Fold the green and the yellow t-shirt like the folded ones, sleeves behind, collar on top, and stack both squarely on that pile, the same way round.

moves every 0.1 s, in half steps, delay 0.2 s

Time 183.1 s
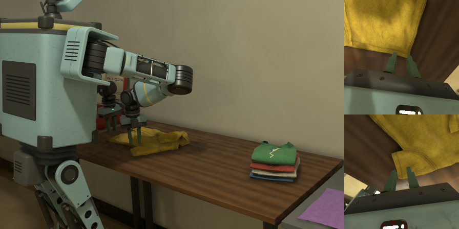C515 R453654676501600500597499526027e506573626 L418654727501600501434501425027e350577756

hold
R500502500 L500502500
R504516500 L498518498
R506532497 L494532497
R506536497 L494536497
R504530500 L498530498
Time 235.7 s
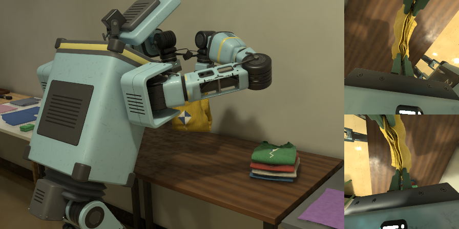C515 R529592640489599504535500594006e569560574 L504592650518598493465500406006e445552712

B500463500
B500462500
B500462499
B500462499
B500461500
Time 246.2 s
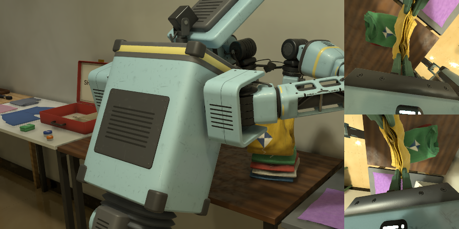C515 R597599583489599504536500593006e630565512 L571599592518598493465500406006e512555654

R507520511494498503500 L507522511492502503500
R506522518492500503500 L506522518492502503500
R506522520490500503500 L506520520492502503500
R506522522490500503500 L508522521490500503500
R508522523492500503500 L510522523490500503500
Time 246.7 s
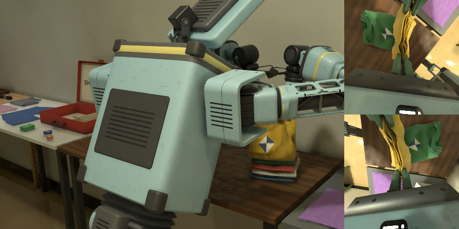C515 R599605585487599499535505594006e630568514 L573604595516598488464495407006e512560656

R510524525490500503500 L511522527490502505500
R511524527488498505500 L511524529488502505500
R511524531488498505500e494502545 L511526531486502503500
R511524533488500503500 L511524533486502503500
R511526535486500503500 L513526535488500505500
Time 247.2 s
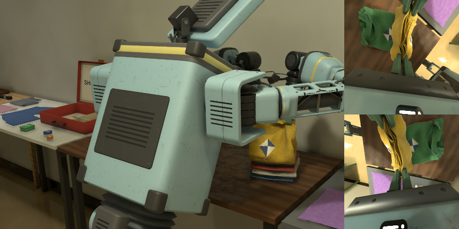C515 R601611592483598489533516593006e630570524 L576611602512597478464484408006e509567660

R511526533488500505500 L513526533488500505500
R508516521494500503500 L508516521
R503506508498500500500 L503504508
hold
hold
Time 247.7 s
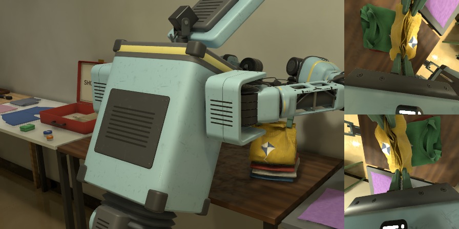C515 R604617600480596480533526591006e628572535 L578617609509595469464474410006e507574662

hold
hold
hold
hold
R507508513494500503500 L508510515494502503500
R513518529488500505500e486494546 L515520531488502503500
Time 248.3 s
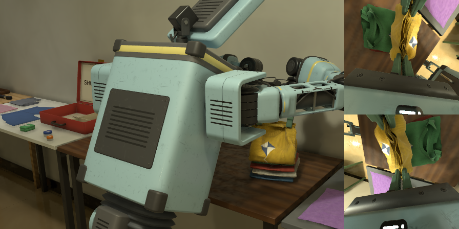C515 R604617600480596480533526591006e628572535 L578617609509595470464475410006e506574662

R514526537486498505500e483488552 L516526537484502506500
R513522535488498503500e481494552 L513524533486502505500
R513524527486500503500e481506548 L513524527486500503500
R510522525488500505500e479502550 L512522525488500503500
R510526525488500505500e477498548 L510526525488502505500
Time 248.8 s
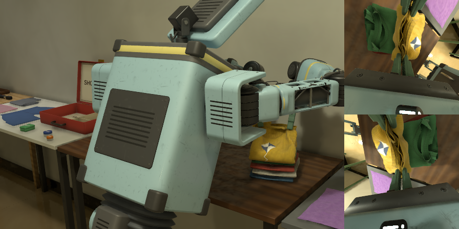C515 R607622607477593471531535589006e624571546 L581622616505592461464465414006e506579662

R510524523488498503500 L510524523488502503500
R508528519488498503500 L508528521488500503500
R508528519488500503500 L508528517488500505500
R508524517488500503500 L508522517488502505500
R506518516490500503500 L508518515490502503500
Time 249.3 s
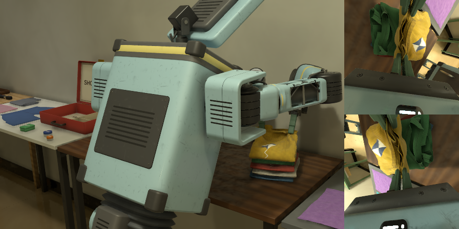C515 R609628613473588461528546584006e618573558 L584628623501587450465454419006e507585660

R505512514494500503500 L505512514494500501500
R505508512 L505508512498500500500
R505506512 L505506512
R503506512 L505506510
R503506512 L503506512
